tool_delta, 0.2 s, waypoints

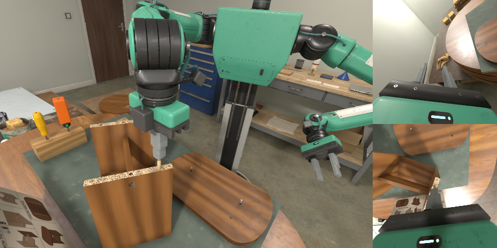R -39 263 310, 1 100 1, 76 0 -65, 0. L 465 420 427, -20 29 -93, -51 78 36, 40. Base. Camera 772, 3 53 85, 100 -6 0

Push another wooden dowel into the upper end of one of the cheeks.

R500499500 L500500500500500500500 B500500500
